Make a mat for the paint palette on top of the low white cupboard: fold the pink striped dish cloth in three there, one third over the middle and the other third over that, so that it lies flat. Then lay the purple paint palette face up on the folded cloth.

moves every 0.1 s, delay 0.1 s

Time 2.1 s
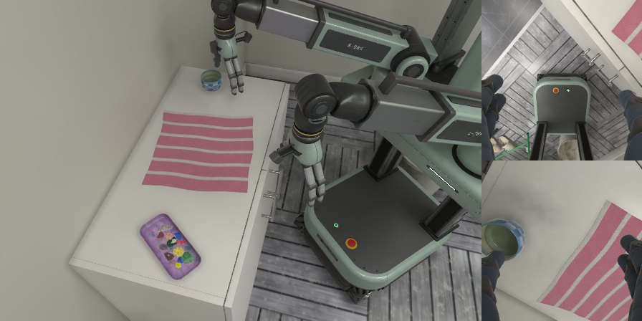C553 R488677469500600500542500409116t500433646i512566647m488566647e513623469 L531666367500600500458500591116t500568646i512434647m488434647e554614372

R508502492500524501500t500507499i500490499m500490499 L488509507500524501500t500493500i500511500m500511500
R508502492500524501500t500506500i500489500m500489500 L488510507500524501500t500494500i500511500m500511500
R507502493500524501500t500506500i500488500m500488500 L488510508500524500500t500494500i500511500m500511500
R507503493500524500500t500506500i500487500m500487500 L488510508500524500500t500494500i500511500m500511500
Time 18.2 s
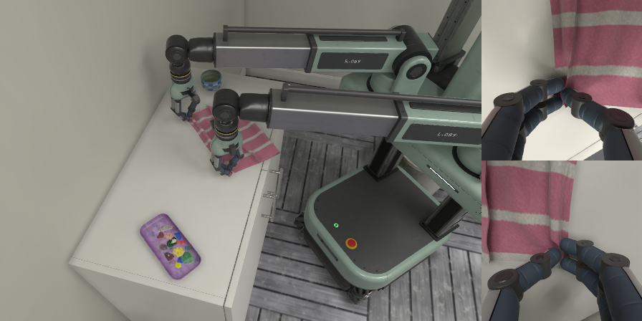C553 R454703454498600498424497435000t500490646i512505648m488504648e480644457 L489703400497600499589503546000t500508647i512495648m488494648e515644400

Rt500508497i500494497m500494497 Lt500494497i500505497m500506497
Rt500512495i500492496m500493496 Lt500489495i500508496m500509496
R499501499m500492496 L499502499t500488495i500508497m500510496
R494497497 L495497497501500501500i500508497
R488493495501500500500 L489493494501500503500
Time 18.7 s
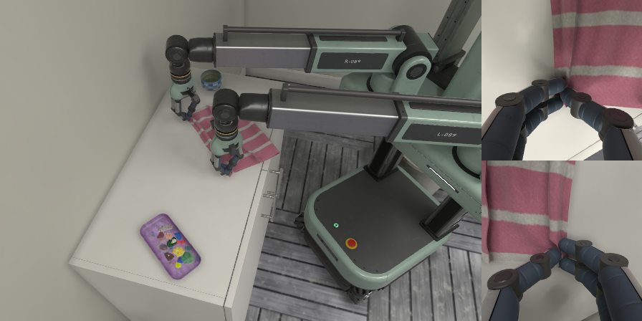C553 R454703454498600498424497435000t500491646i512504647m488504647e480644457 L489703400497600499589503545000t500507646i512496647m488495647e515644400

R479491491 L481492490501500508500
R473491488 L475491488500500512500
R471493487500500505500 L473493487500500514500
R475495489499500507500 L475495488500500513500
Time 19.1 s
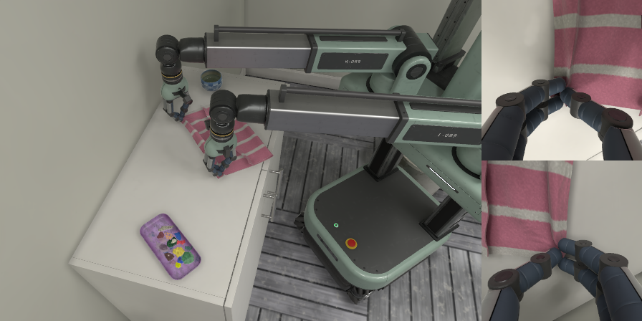C553 R446701451498600499424497435000t500491646i512504647m488503646e473642454 L481701397487599499588512545000t500507646i512496647m488495648e514643397

R484496493499500507500 L484496492
hold
hold
L500499499
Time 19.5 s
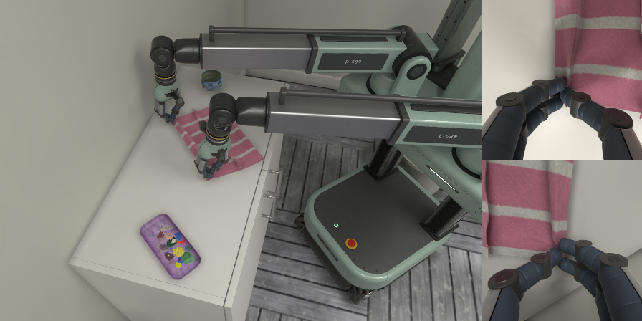C553 R442700449492600498424492435000t500491646i512504647m488503646e472642453 L477700395480598499587518545000t500507646i512496647m488495648e514643395

hold
hold
R502494501500501500500 L503495501500499500500
R505488503 L505488503500498499500
R510482506500502499500 L510481506500497498500
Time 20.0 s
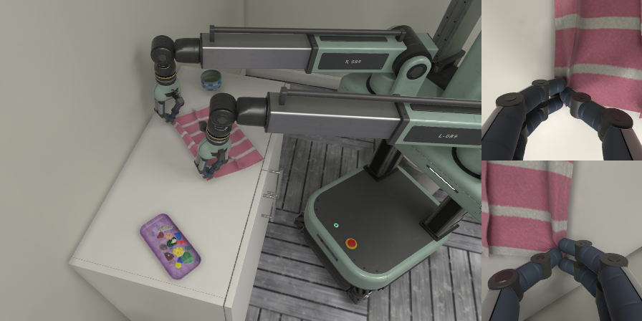C553 R442699449492600498424492435000t500491646i512504647m488503646e472641453 L477699395480598499587518546000t500507646i512496647m488495648e515642396

R515478508500503498500 L514478508500497496500
R520477511500505498500 L520478511500495495500
R525478514500506497500 L525479514501494493500
R530483518500507497500 L531483518501493492500
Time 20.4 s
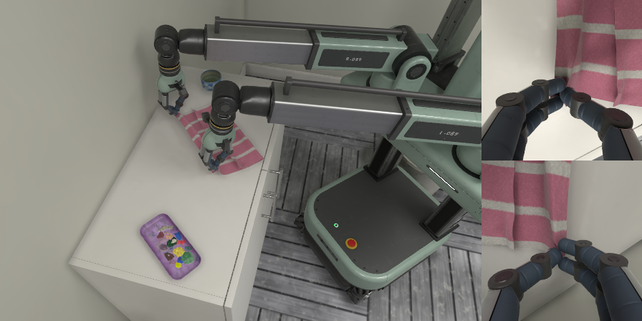C553 R448692453494600498421494439000t500491646i512504647m488503646e477635456 L483692399485599499585514551000t500507646i512496647m488495648e517635399

R533487520500508497500 L534487521501492491500
R535494521501508497500 L536494522501492491500
R535502521501507497500 L536501521501493492500
R533509519500505497500 L534509519501494493500
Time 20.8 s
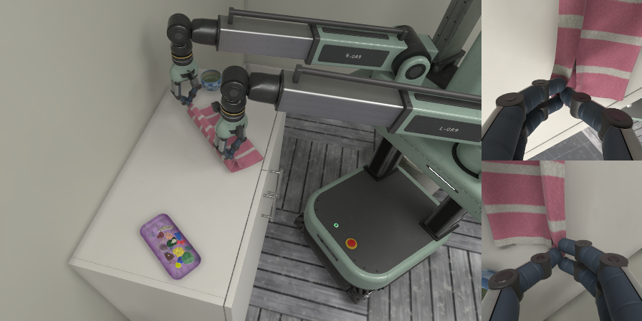C553 R459690459497600499416497446000t500491646i512504647m488503646e486633461 L494690406494600499581505558000t500507646i512496647m488495648e522633405

R530514517500504498500 L530514518
R525517514 L525517514500498497500
R520518511 L520519511
R514518508 L514518508
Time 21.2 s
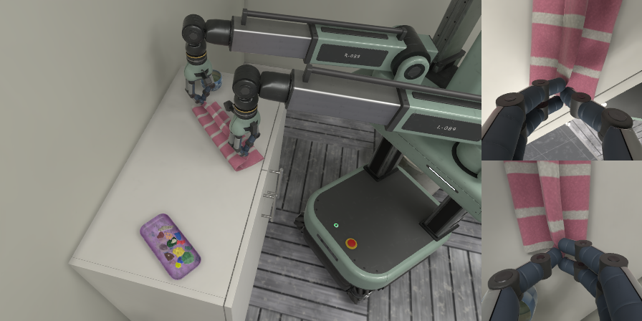C553 R468695464498600499414498449000t500491646i512504647m488503646e494638466 L503695411499600499580502561000t500507646i512496647m488495648e529637409

R510517505 L511518506
R507512503 L507513503
R504507501
hold
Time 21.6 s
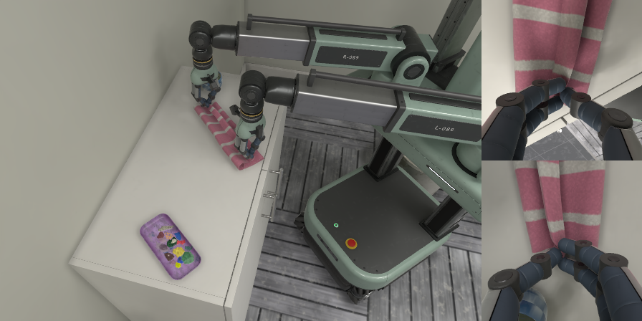C553 R471700466498600499414498449000t500491646i512504647m488503646e497642467 L506700412499600499579502561000t500507646i512496647m488495648e531642410

hold
R500499500
hold
Rt500508497i500495497m500496498 L501499500t500490496i500507497m500509496
R502498501t500491502i500512502m500514503 L502499501t500498498i500499499m500501498
R503498501t500465503i500537503m500537504 L503498502t500510499i500488499m500489499
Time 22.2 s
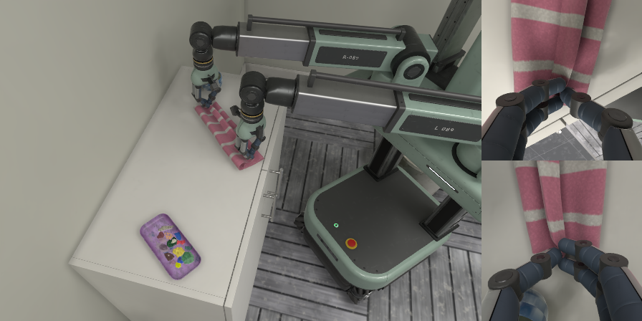C553 R471700466498600499414498449000t500491646i512506647m488504647e497642467 L506700412499600499580502561000t500507646i512496647m488495648e532642410

R504498502t500450500i500551500m500552500 L504498502t500517500i500482500m500483499
R505497502t500458498m500543498 L505497502t500517500i500482500m500482500
R505496503t500475496i500527496m500528496 L505497503i500489500m500489500
R505495503t500490498 L505495503t500504500i500495500
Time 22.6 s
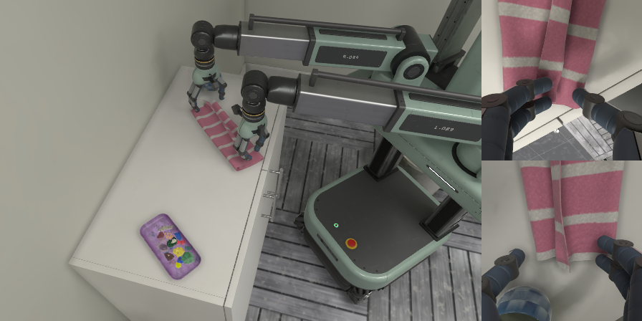C553 R472700467498600499414498449093t500443646i512553648m488553648e498641468 L507700413499600499580502561028t500523645i512478646m488478647e533641411

R505494503 L505494503
R505491502 L505491502
R505486502 L504486502
R503482500 L504481500500499500500
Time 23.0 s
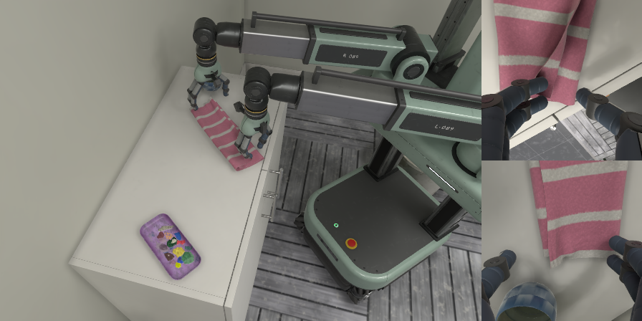C553 R473697468498600499414498449102t500440646i512559646m488559647e499639469 L509697414499600499580502561030t500524646i512477647m488477646e534639412

R499477492499502501500 L504478493500498500500
R494475482498504502500 L505477483500497500500
R489477470497507504500 L507478471500495500500
R485481459495510505500 L511481463500493500500
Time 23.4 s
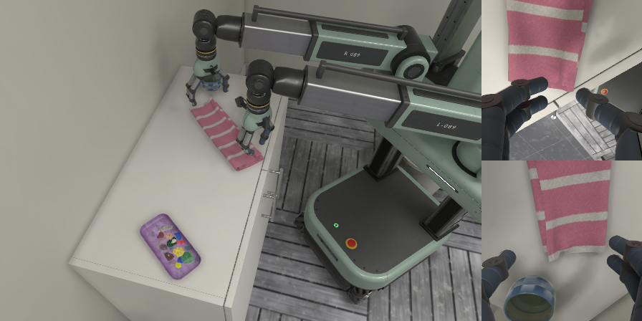C553 R472690464496600497412495452102t500440646i512559646m488559647e499633466 L510690410499600499578502563030t500524646i512477647m488477646e536633408

R483484449493513507500 L515482458501492500500
R482488443492515508500 L520483456501491500500
R483490438491516509500 L524484456500491500500
R484492435489517509500 L526485456500490500500
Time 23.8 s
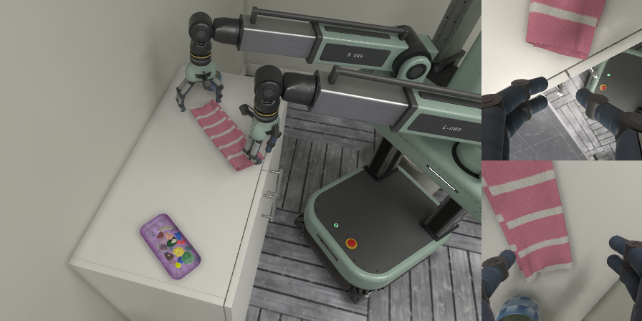C553 R466686446487599491407485467102t500440646i512559646m488559647e498631455 L516685396499600500571501570030t500524646i512477647m488477646e541629396

R486493433488518509500 L527486457500490500500
R487494433487519509500 L527487457500490499500
R488495432486519508500 L526488458500491499500
R488496432485519508500 L526489459500491499500
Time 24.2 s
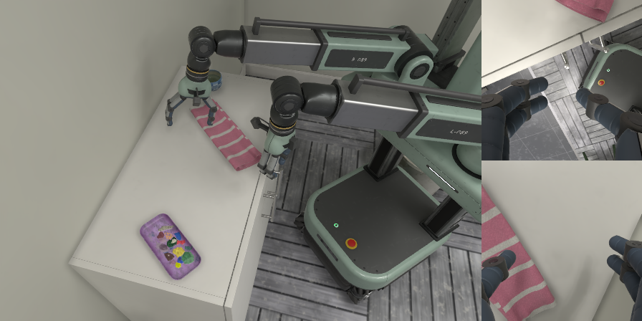C553 R461684424475595482404473490102t500440646i512559646m488559647e500631441 L524681382499600500563501578030t500524646i512477647m488477646e549626385

R489497432485519508500 L526490460500491500500
R490497432484518507500 L525490461500491500500
R490498432483518507500 L524489462500491500500
R489498432483518506500 L524489463500492499500
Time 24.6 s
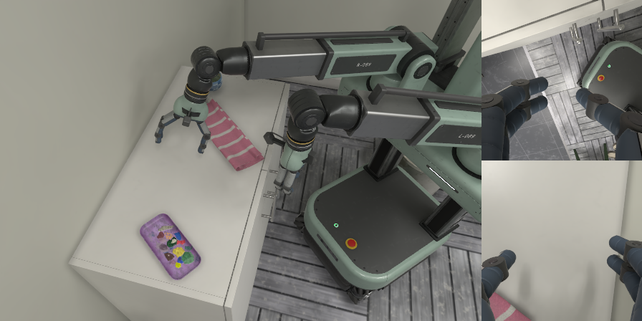C553 R456683402462588472407466516102t500440646i512559646m488559647e503634427 L533678369499600500555501584030t500524646i512477647m488477646e557624374

R489498432482517506500 L523489464500492499500
R488499432482517505500 L522489466500492500500
R488501432481516505500 L521488467500492500500
R488502433481515505500 L520488469500493500500
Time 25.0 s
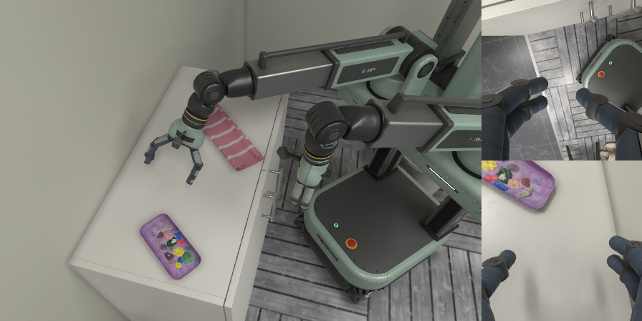C553 R452683379451580464415466540102t500440646i512559646m488559647e504638412 L540674358499600500547500588030t500524646i512477647m488477646e563621365

R488503436481514504500 L518488471500494499500
R489506439482513504500 L516488474500494499500
R490507443483512503500 L515488476500495499500
R490509446484510503500 L514489479499495500500
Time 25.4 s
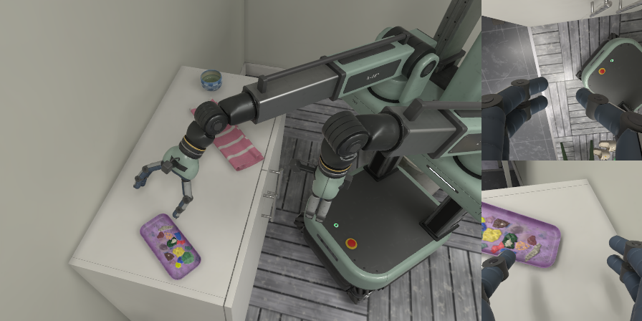C553 R448685358442569458424473559102t500440646i512559646m488559647e504644398 L545671349500600501541500591030t500524646i512477647m488477646e567618357

R491509450484509503500 L512490481499496500500
R491509454485508502500 L511491483500496500500
R492509457486508502500 L510491485500496500500
R493509460487507501500 L509492486
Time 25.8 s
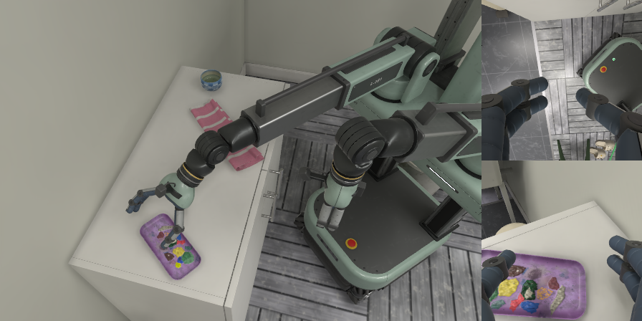C553 R444688343436560453431482570102t500440646i512559646m488559647e504651386 L549668343500600500536500593030t500524646i512477647m488477646e570616353

R494510463488506501500 L508492488500497500500
R494508468489505501500 L507493490
R496505479
hold
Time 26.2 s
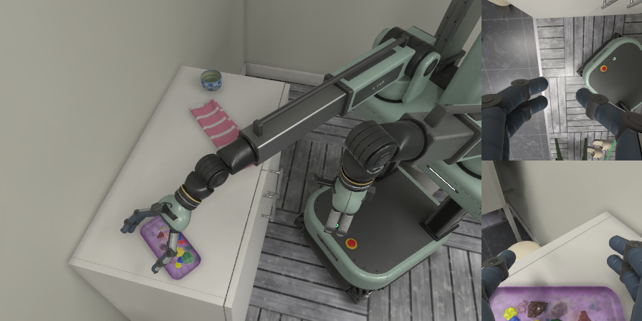C553 R442691332432554450436490576102t500440646i512559646m488559647e503657378 L551666339500600500534500594030t500524646i512477647m488477646e572614350

hold
hold
L500499500
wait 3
R499499501 L500499501
hold
hold
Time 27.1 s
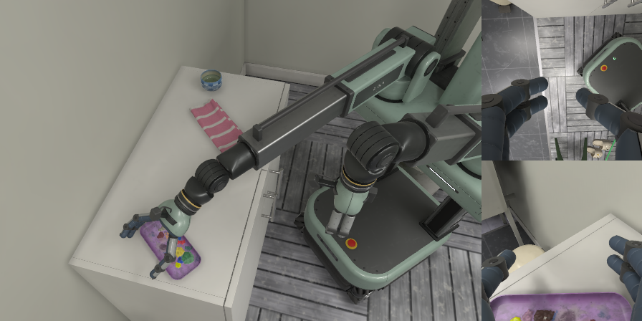C553 R442691331432553450436491577102t500440646i512559646m488559647e503658377 L551665339500600500534500594030t500524646i512477647m488477646e572614350

hold
R500509499499499501500
R500519498499498502500
R500525498
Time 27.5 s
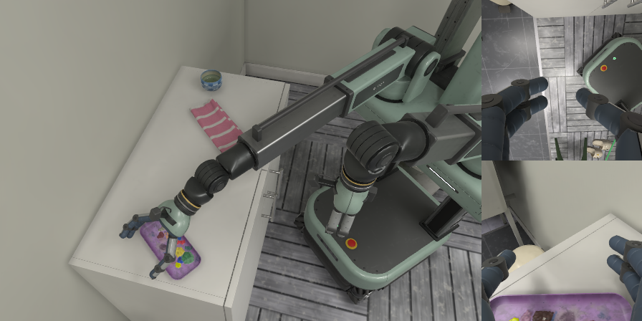C553 R442693331432552449436491576102t500440646i512559646m488559647e503660377 L551665339500600500534500594030t500524646i512477647m488477646e572614350

R500525499
R500521500
R501518501
R505513504
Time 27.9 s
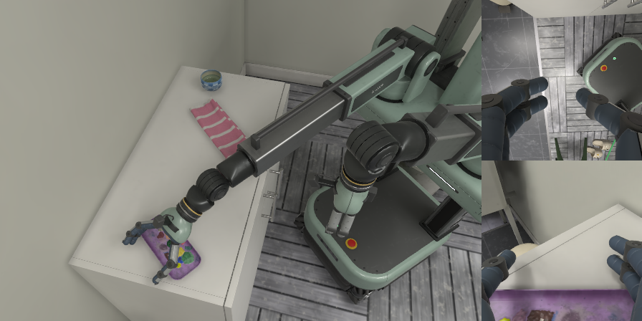C553 R441701330432551448435490576102t500440646i512559646m488559647e503667378 L551665339500600500534500594030t500524646i512477647m488477646e572614350

R510508508
R514503512
R516501515
R517500516
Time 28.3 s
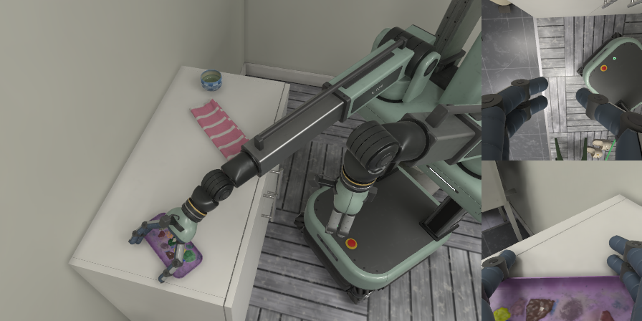C553 R445703333432551448435490576102t500440646i512559646m488559647e506669381 L551665339500600500534500594030t500524646i512477647m488477646e572614350

R517500517
R517500517
R516500517
R516499517
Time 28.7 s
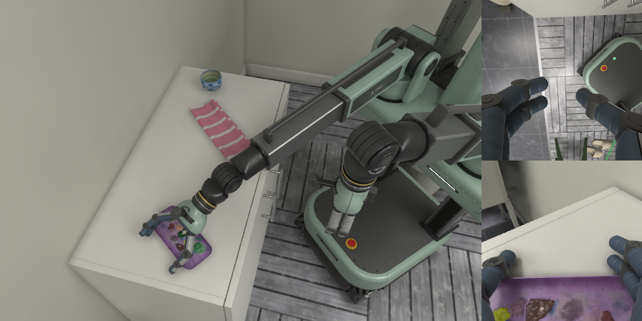C553 R451703339432551448435490576102t500440646i512559646m488559647e512669386 L551665339500600500534500594030t500524646i512477647m488477646e572614350

R516499517
R516499517
R516500516
R516500516
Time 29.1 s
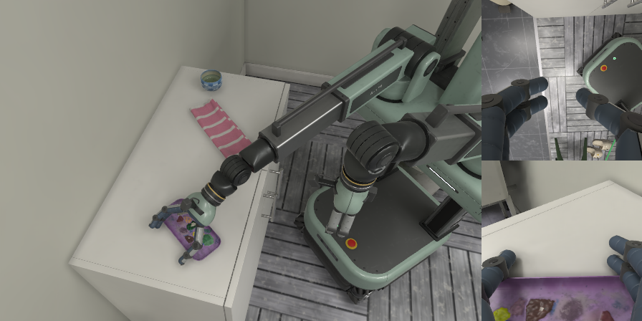C553 R456703344432551448435490576102t500440646i512559646m488559647e517669391 L551665339500600500534500594030t500524646i512477647m488477646e572614350

R516500516
R515499517
R515499517
R515499517
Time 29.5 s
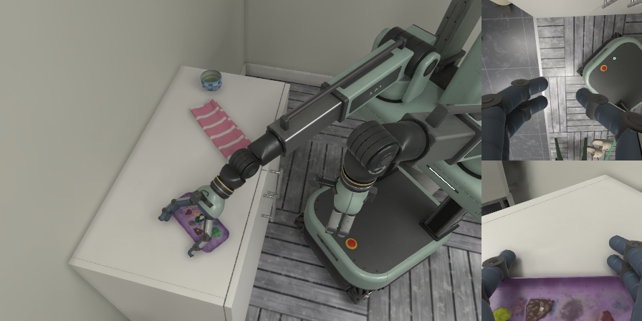C553 R461703350432551448435490576102t500440646i512559646m488559647e523669396 L551665339500600500534500594030t500524646i512477647m488477646e572614350

R515499516t500500499
R515500516
R514499515
R512497513
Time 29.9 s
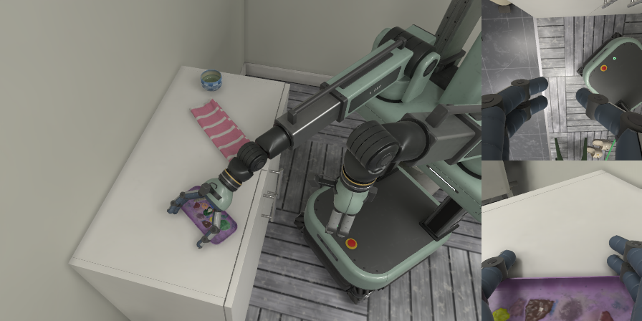C553 R466703355432551448435490576102t500440645i512559646m488559647e528669401 L551665339500600500534500594030t500524646i512477647m488477646e572614350

R509494510
R505488505t500500501
R501482501
R500475500
